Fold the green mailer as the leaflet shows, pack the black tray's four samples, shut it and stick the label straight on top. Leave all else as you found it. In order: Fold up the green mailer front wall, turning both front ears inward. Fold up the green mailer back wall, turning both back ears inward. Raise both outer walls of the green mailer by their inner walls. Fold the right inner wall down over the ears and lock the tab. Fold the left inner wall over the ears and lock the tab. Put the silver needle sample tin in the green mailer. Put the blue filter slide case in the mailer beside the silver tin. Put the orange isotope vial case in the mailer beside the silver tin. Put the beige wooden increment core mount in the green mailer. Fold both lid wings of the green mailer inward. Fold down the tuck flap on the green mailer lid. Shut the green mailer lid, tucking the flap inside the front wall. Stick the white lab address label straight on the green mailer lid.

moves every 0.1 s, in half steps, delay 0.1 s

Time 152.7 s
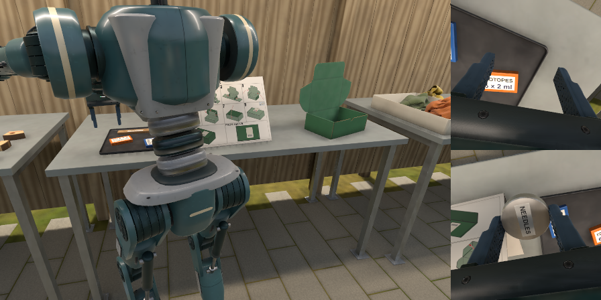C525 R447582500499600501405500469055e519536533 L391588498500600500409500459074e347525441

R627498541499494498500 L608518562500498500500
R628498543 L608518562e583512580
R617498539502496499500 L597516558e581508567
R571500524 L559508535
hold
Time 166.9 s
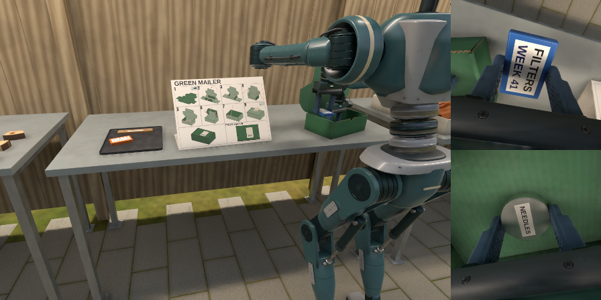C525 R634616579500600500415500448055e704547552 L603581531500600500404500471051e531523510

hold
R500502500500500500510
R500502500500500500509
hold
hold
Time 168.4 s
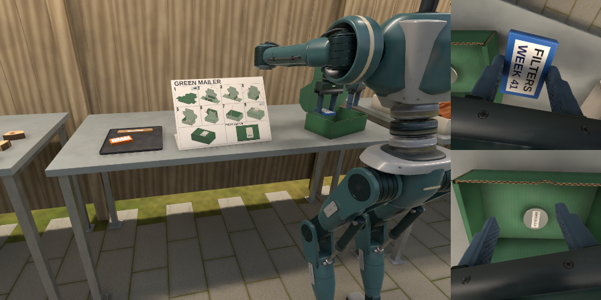C525 R654585564500600501438501422074e728532548 L610584542500600499407499464051e540525516

R589480429497454499503 L561518589502478499500
R587480430500454500500 L560520587503480501500
R569484444500464500500 L551530578503482501500e578510529
R532494473497484499500 L536544554502488499500e557516517
R506500493 L521564534502494499500e539530505
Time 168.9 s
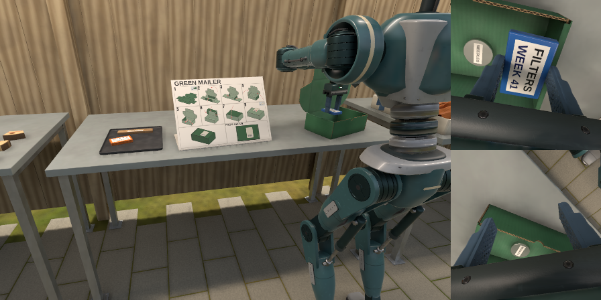C525 R673581548500600500467500406077e747526535 L625591562500600499415499448051e560529525

L506582515502498499500e525540498
L502584499
L502578490
L501564493
L497548503
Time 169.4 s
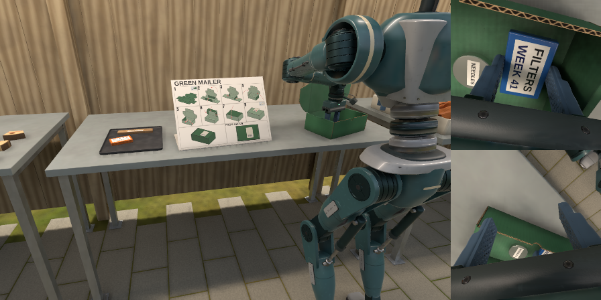C525 R673581548500600500467500406077e747526535 L626612563500600500415500447051e565540523

L498528510
hold
hold
hold
L500500500
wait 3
L500500500500500500510
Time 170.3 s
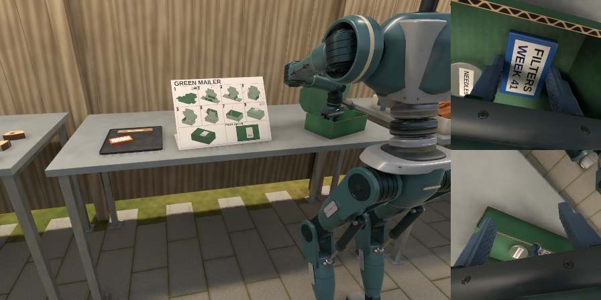C525 R673581548500600500467500406077e747526535 L626615564500600500415500447051e566541523

L500500500500500500509
hold
hold
L500488500
L500458500
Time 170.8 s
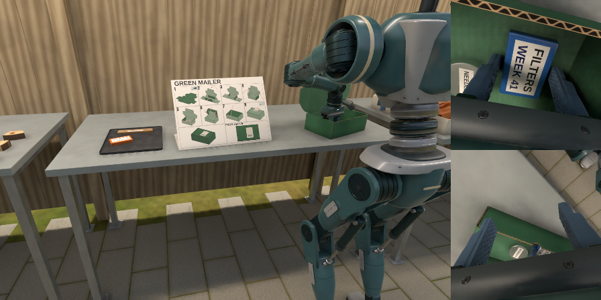C525 R673581548500600500467500406077e747526535 L626614564500600500415500447060e566541523

L499434503
L500424500
L500422500
L500420500e489454509
R484502494500492500500 L484432489500508500500
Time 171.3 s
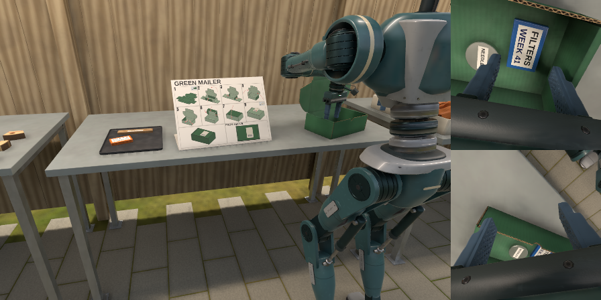C525 R673581548500600500467500406077e747526535 L626594564500600500415500447060e562531525

R446504480500470500500 L443456464498530501500
R410508467500452500500 L408476444498548501497
R397508464502446499500 L396484436499554498500
R399508463500446500500 L397484433497554499500
R400508465500448500500 L397484433498554501500e401476432
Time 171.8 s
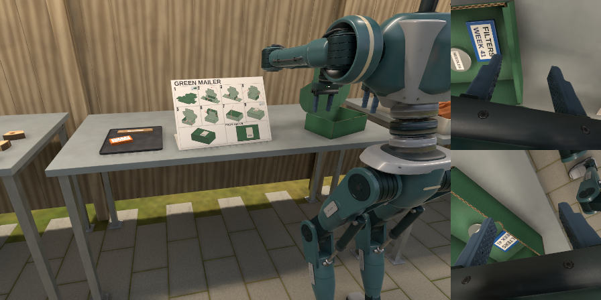C525 R651583540500600500508500400077e725534550 L603586550500600500401500486057e537526514

R400510465500448500500 L396486436498556501500
R397510464501446502500 L395486434498556501500
R399508463501446502500e387504521 L397484433498554501497
R401508462500446500500 L397484433498554501497
R417506469500456500500 L397484433497554499500
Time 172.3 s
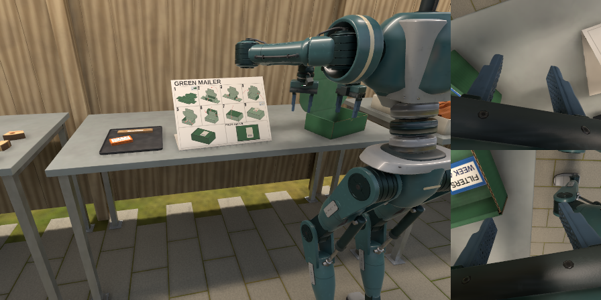C525 R623585531501600500556500417077e693536557 L574581533500600501407500537054e513520489

R456502484499478503500 L398484435499556498500
L404484439500556500500
L419486448498558501500
R500500500500500500500 L440490463498562501497
L468496481500564500500
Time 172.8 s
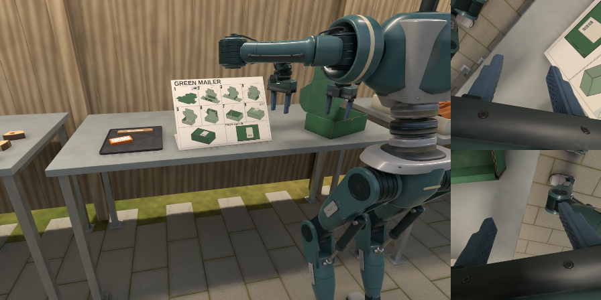C525 R617585529500600500565500424077e687537557 L551577518501600500440500580051e504516459

L489500496500556500500
L498502501500532500500
L500500500
hold
hold
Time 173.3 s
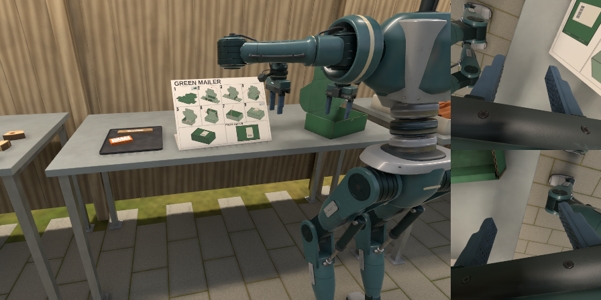C525 R617585529500600500565500424077e687537557 L549577517501600500463500593051e503516457

hold
B500501500
B500503500
B500505500
B500506499
B500508499
B500510499
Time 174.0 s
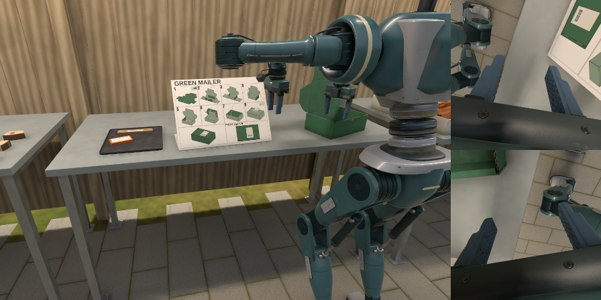C525 R615585528500600500564500423077e684537556 L547577517501600500463500593051e501516457

B500511499
B500513499
B500514499
B501516499
B501518499
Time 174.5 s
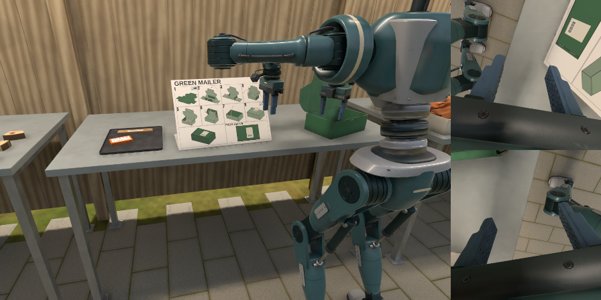C525 R609585526500600500564500423077e678537554 L541577515501600500463500593051e494516456

B500519498
B500520498
R502500499 B500521498
B500523498
B501525498
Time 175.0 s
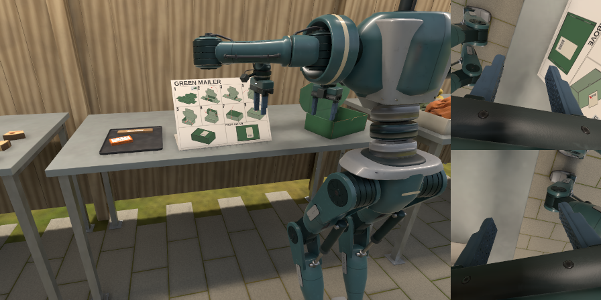C525 R599585524500600500564500423077e667537551 L530577513501600500464500593051e483516454

B501526498
B500527498
B500529498
B501529498
B501530497
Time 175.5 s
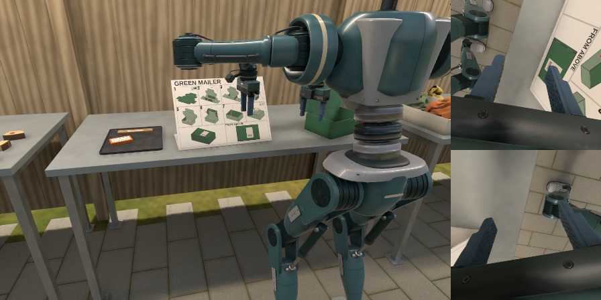C525 R584585520500600500563500422077e653537547 L516577510501600500465500593051e468516451

B500532497
B500533497
B501533497
B501534497
B500535497
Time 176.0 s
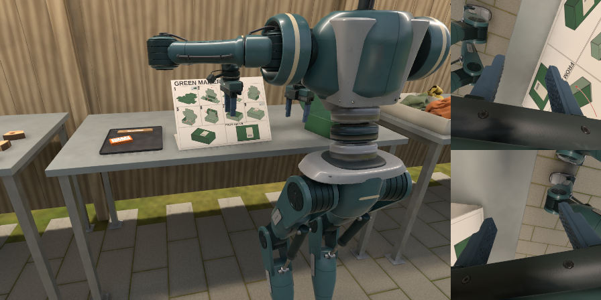C525 R568585516500600500562500422077e637537542 L499577507501600500466500594051e450516448

B500537497
B501538497
B501538497
B501538497
B500538497
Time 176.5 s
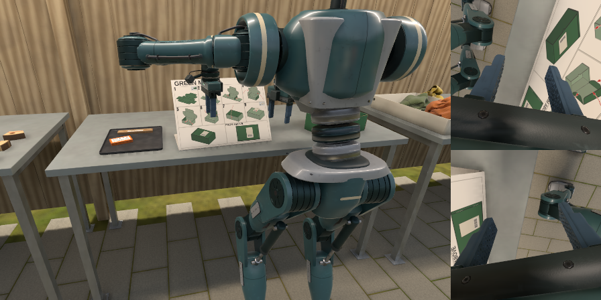C525 R551586512500600500561500421077e622537538 L482577504501600500467500594051e434516446

B500539497
B501540497
B501540497
B501540496
B501540496
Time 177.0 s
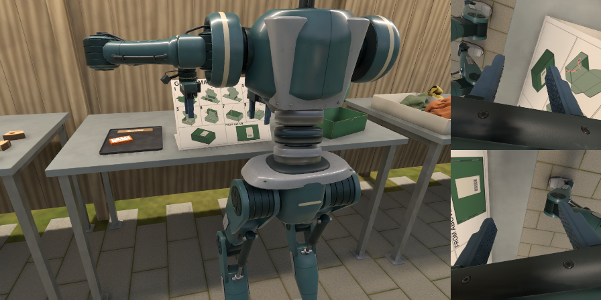C525 R528586507500600500560500420077e598537531 L460577500501600500468500595051e409516442

B501541497
B500541497
B500541496
B501540496
B501540497
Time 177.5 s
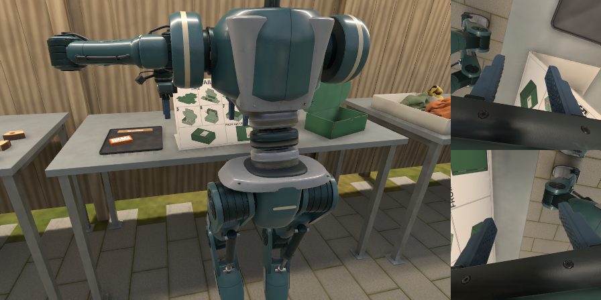C525 R507585503500600500559500419077e577537526 L439577496501600500469500595051e387516440

B501540497
B500539497
B500540497
B501538497
B501538497
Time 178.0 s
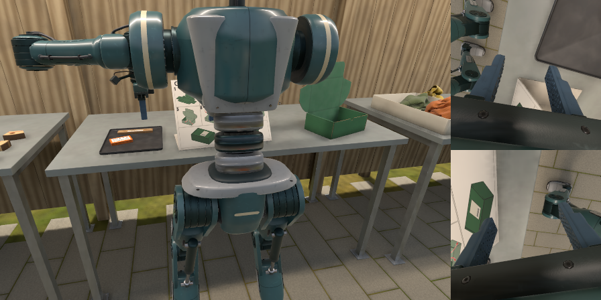C525 R487585499500600500558500419077e557537521 L418577493501600500470500595051e365516437

B501538497
B501537497
B500536497
B500535497
R500500500 B501535497
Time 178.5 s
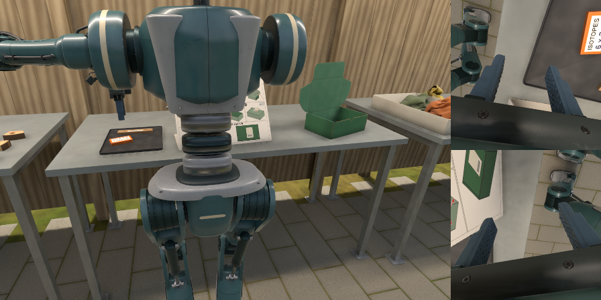C525 R467586496500600500557500418077e538537517 L398577490501600500471500596051e346516435

B501534497
B500533497
B500532497
L502500499 B501531497
B501530498
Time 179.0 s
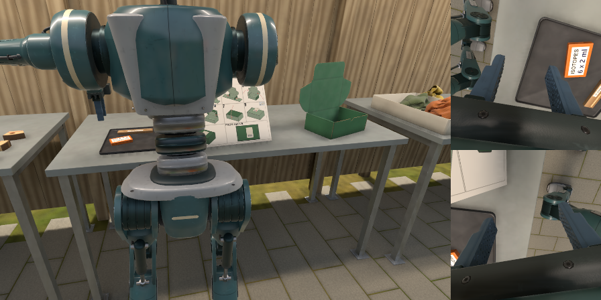C525 R450585493500600500556500417077e521537513 L381577488501600500473500596051e328516434

B500528498
B500528498
B500526498
B501525498
B501523498
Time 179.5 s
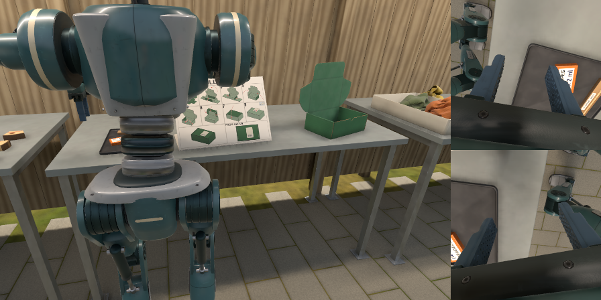C525 R435586490500600500556500417077e507537510 L366577486501600500473500596051e313517432

B500522498
B500521498
B500520498
B500518498
B500516499
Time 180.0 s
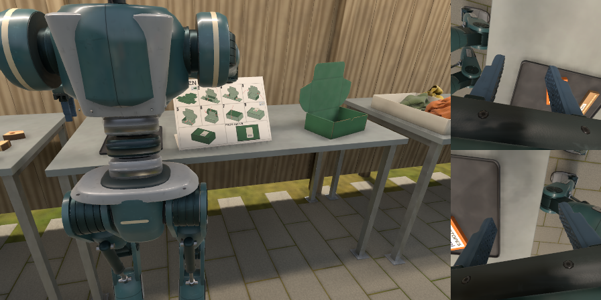C525 R424586489500600500555500416077e496537508 L355577485501600500474500597051e302517432

B501514499
B501513499
B500512499
B500510499
B500508499
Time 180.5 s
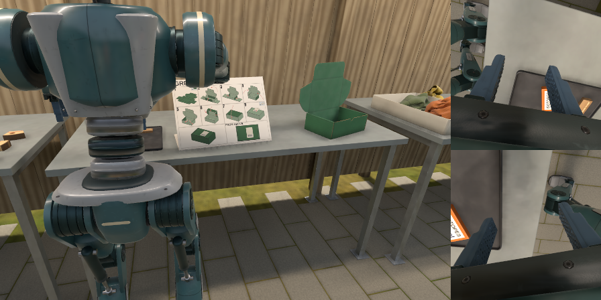C525 R417586488500600500555500416077e490537507 L348577485501600500474500597051e295517431

B500507500
B500505500
B500503500
hold
hold
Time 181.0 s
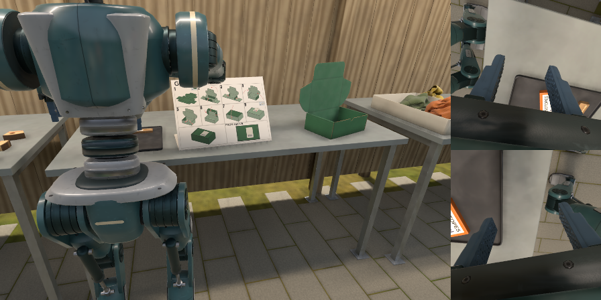C525 R414586487500600500554500416077e487537507 L346577484501600500475500597051e293517431

R496502506
R475508537
R451514569
R443516584
R442516586
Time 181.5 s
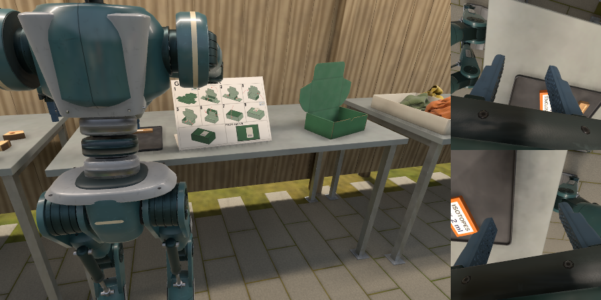C525 R409587495500600500554499416077e484536507 L346577484501600500474500597051e293517431

R442516586
R441516589
R441516589503500501500
R445516580
R467508549
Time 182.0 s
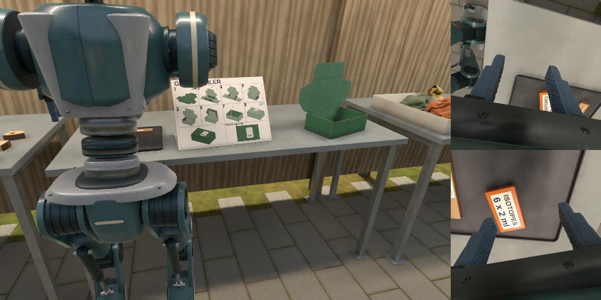C525 R392592521500600499554499416077e463535505 L346577484500600500475500597051e293517431

hold
R499500503
hold
R499506498500502500497
R491528495
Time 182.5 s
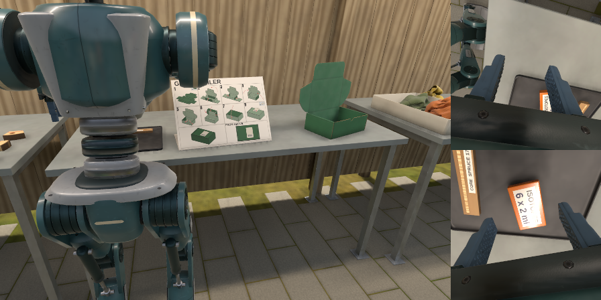C525 R389593525500600500554500416077e461535505 L346577484501600500475500597051e293517431

R481552491
R477562488
R480562489500502500497
R486554493
R491546495e485516487
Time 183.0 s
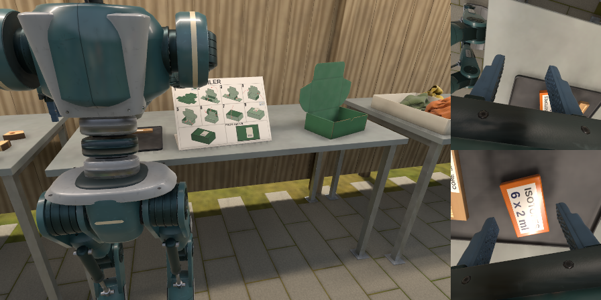C525 R384607523500600499553499415072e455542500 L346577484501600500474500597051e293517431

R497540497e490510491
R500532500
R500520500
R500506500
R500500500
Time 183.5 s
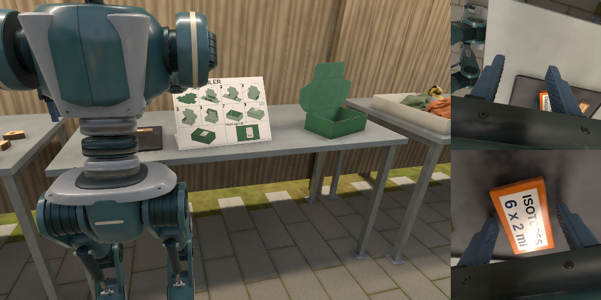C525 R383616522500600499553499415072e453544498 L346577484501600500475500597051e293517431

R500500500502500499495
hold
R500500500500500500495
R501500502500500500495
hold
